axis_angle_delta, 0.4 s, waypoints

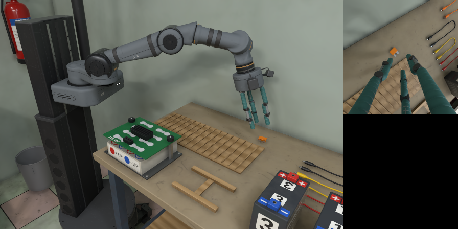R 802 42 87, 35 -6 -93, 92 -14 36, 48. Base. Camera 816 -867 563, -33 82 -46, 93 37 0

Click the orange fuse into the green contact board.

position: 3.0 2.3 -4.5; rotation: -0.10 -0.99 -0.03 3.2
base: 0.0 0.0 0.0
